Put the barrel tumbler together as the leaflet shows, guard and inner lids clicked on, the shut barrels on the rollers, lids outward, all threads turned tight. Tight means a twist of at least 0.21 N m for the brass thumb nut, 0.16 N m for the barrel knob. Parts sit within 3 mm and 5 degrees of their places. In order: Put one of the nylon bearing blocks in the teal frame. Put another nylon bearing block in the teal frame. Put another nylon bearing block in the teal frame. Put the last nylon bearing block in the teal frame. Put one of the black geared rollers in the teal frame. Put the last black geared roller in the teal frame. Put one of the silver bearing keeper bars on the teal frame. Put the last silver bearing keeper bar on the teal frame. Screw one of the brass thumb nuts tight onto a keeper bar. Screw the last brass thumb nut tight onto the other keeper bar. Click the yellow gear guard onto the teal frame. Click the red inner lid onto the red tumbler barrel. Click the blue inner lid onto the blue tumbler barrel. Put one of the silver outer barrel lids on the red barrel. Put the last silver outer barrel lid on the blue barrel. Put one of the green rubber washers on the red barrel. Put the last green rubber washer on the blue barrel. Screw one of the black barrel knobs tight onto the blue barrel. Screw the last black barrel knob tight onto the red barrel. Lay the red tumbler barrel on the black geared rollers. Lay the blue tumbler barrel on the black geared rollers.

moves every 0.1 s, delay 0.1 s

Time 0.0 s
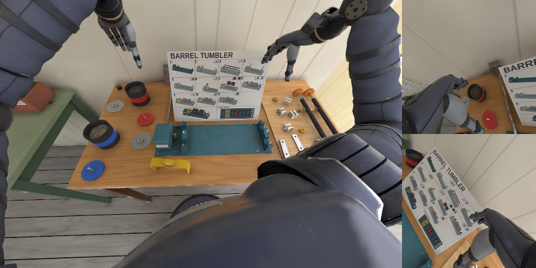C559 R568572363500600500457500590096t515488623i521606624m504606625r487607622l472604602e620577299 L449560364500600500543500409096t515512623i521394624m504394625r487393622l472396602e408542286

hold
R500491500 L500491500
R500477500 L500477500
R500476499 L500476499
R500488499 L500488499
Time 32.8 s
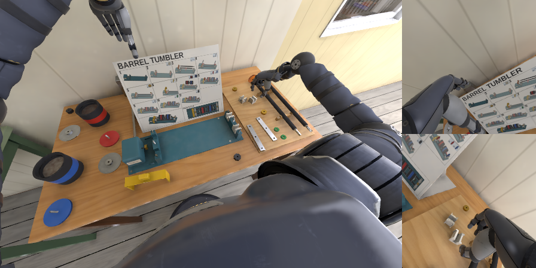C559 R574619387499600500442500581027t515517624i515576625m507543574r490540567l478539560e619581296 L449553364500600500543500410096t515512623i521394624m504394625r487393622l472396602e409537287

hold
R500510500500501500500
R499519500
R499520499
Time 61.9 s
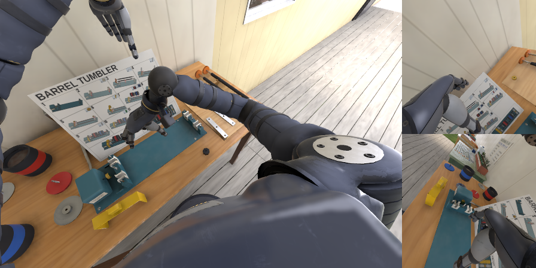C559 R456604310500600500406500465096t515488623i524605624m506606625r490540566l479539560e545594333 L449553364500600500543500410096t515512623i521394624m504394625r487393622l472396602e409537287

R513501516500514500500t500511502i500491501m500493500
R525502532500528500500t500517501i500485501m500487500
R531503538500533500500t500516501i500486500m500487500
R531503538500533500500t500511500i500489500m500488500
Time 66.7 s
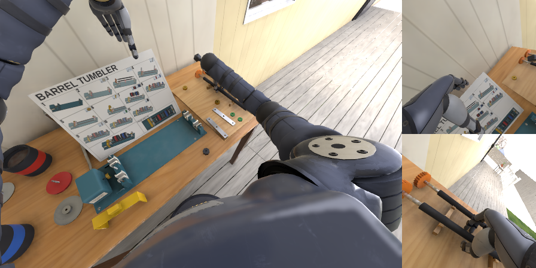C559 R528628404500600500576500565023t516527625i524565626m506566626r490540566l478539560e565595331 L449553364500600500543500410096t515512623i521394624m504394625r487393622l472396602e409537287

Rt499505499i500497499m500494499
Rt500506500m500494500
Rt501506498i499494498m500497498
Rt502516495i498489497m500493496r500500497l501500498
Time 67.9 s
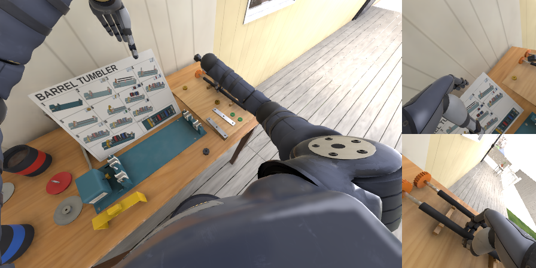C559 R528628404500600500576500565011t515533624i523560626m505560625r490540559l479539554e565596330 L449553364500600500543500410096t515512623i521394624m504394625r487393622l472396602e409537287

R500482499
R504472492500499500500
R512467479500498500500t503524490m500488495r500501499l500501499
R513466468501495501500e540481500
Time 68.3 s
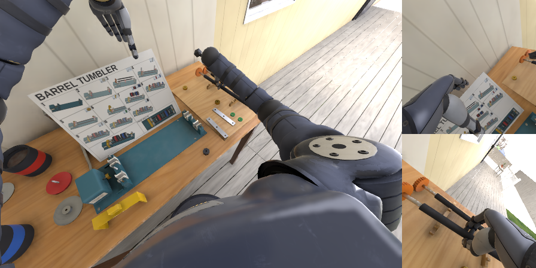C559 R530620401500600500576500565011t515533624i523560626m505560625r490541557l478540552e566594331 L449553364500600500543500410096t515512623i521394624m504394625r487393622l472396602e410537286

R509469463501492501500e550460505
R504473459499490500500r500501499l500501499e547454504
R496477455498487500500e535461501
R488480453499484500500e524470499
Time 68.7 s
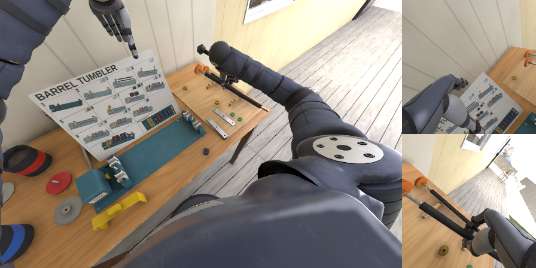C559 R532608385500600501566499575011t515533624i523559626m506560625r490542556l478542551e584581332 L449553364500600500543500410096t515512623i521394624m504394625r487393622l472396602e409537287

R482483453499483500500e515477500
R478485454499482500500e506479503
R474487456499481501500e500479506
R471489458499481501500e495478509
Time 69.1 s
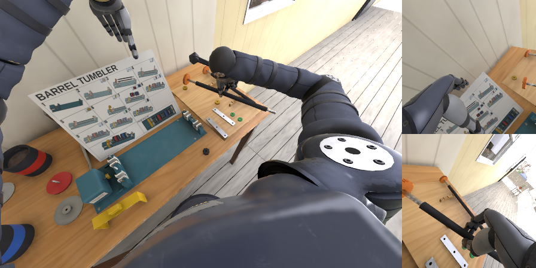C559 R524601365500600501545499590011t515533624i523559626m506560625r490542556l478542551e592570332 L449553364500600500543500410096t515512623i521394624m504394625r487393622l472396602e409538287

R469492459499481500500e488477512
R467494459499480500500e482477513
R465495460499480501500e477475514
R463496462499480501500e471472515
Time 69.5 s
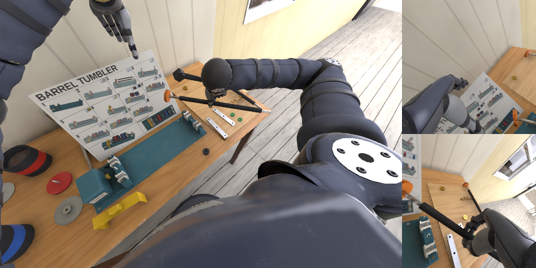C559 R511599347499600501517499599011t515533624i523559626m506560625r490542556l478542551e587561336 L449553364500600500543500410096t515512623i521394624m504394625r487393622l472396602e409538287

R462498464499480501500e467474514
R461500466500480501500e462481512
R460502468500480500500e460493511
R459504470499481500500e457502508
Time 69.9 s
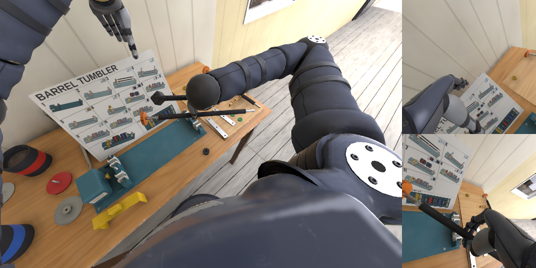C559 R494598331498600500486499599011t515533624i523559626m506560625r490542556l478542551e572551343 L449553364500600500543500410096t515512623i521394624m504394625r487393622l472396602e409537287

R457506473499481501500e458504505
R455508476500481501500e459506503
R455510479500482501500e461505501
R454514483499483501500t502524491r499501500e465508499
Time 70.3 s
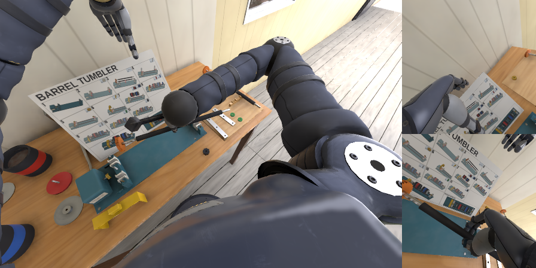C559 R474602320498600499459500591011t515533624i523559626m506560625r490542556l478542551e553553346 L449553364500600500543500410096t515512623i521394624m504394625r487393622l472396602e409538287

R454516490499485501500e469512497
R455519498500487501500e474518496
R457523506500490501500
R464523511500493501500
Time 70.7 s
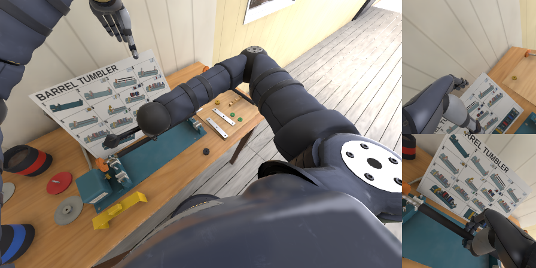C559 R455610317498600498440501580011t514533624i523559626m506560625r490543556l478542551e539557344 L449553364500600500543500410096t515512623i521394624m504394625r487393622l472396602e409537287

R476516511500496501500
R488508508
R495502504
R499500502
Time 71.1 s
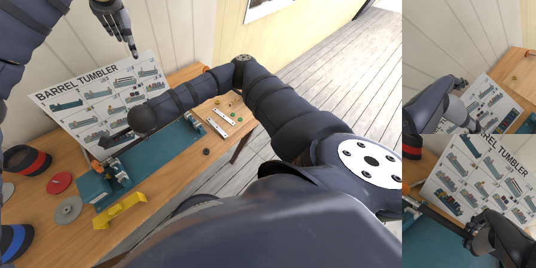C559 R445616320498600498436501576011t514533624i523559626m506560625r490543556l478542551e533562343 L449553364500600500543500410096t515512623i521394624m504394625r487393622l472396602e410537287

hold
hold
R500499500
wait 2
R501504499499501501500
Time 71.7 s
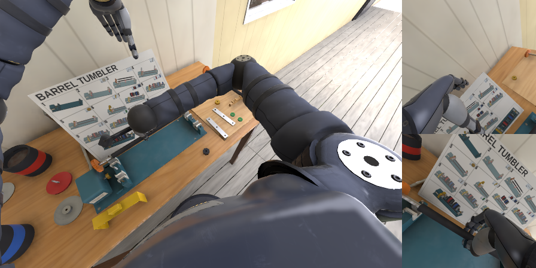C559 R445617321498600498436500577011t514533624i523559626m506560625r490543556l478542551e533563343 L449553364500600500543500410096t515512623i521394624m504394625r487393622l472396602e409538287

R502509498498501502500
R502509498499501502500
R501506500
R502504502
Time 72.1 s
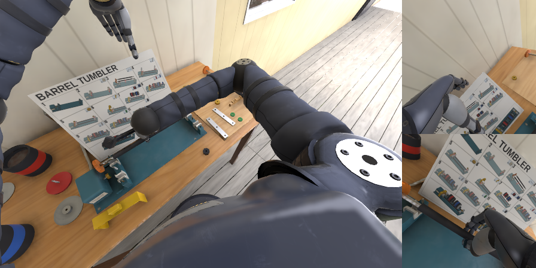C559 R445620320496600496437500577011t514533624i523559626m506560625r490543556l478542551e534565342 L449553364500600500543500410096t515512623i521394624m504394625r487393622l472396602e409538287

R503503503
R503504501
R501506500501500498500
R500506500502500498500e494499499
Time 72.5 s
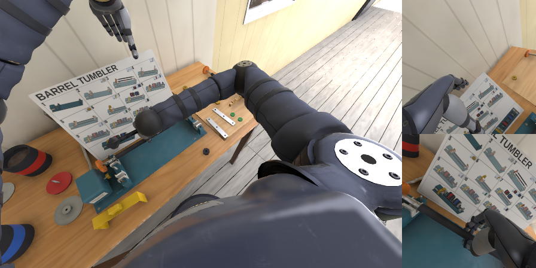C559 R446622321495600496437500578011t514533624i523559626m506560625r490543556l478542551e535567342 L449553364500600500543500410096t515512623i521394624m504394625r487393622l472396602e410538287

R499506500502500498500e494499499
R499506499502500498500e493501498
R499506498e494502498
R500503499501500499500
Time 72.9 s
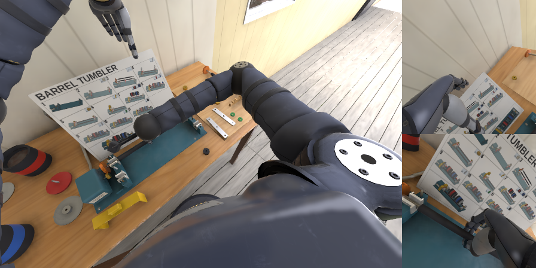C559 R446625321499600499437500578011t514533624i523559626m506560625r490543556l478542551e533567342 L449553364500600500543500410096t515512623i521394624m504394625r487393622l472396602e410537287

hold
R500499500500500500500
hold
hold
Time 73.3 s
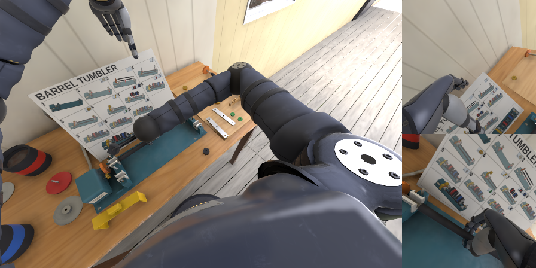C559 R446626321500600500437500578011t514533624i523559626m506560625r490543556l478542551e532567342 L449553364500600500543500410096t515512623i521394624m504394625r487393622l472396602e410537287

hold
R501501499t502513496i499493498m500494497
R501500499t501500500i500499500m500499500
Rt500499500i500501500m500501500
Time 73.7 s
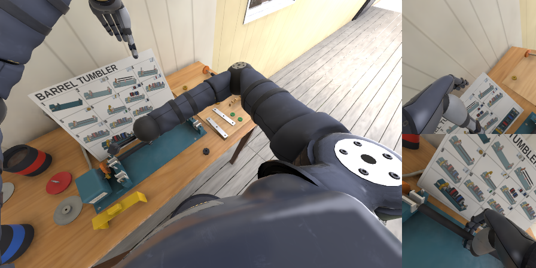C559 R446626321499600500437500578012t514533624i523559626m506560625r490543556l478542551e532567342 L449553364500600500543500410096t515512623i521394624m504394625r487393622l472396602e410537287

Rt500498500i500503500m500503500
Rt500497500i500504500m500504500
Rt500493500i500509500m500508500r500499502l500499501
Rt500490500i500511500m500510500r501497503l501497503
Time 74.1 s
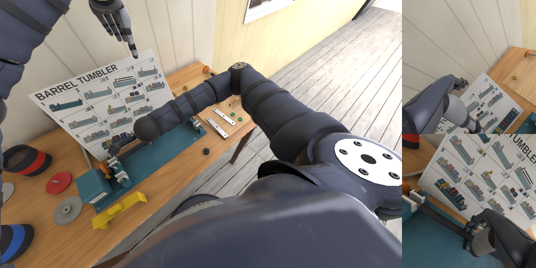C559 R446626321500600500437500578018t514530624i523562626m506563625r490543556l478542551e532567342 L449553364500600500543500410096t515512623i521394624m504394625r487393622l472396602e410537287

Ri500509499r500498506l500499504
Rr500499504l500500505
Rt501499500r500500503l501499504
Rr500500502l501499504
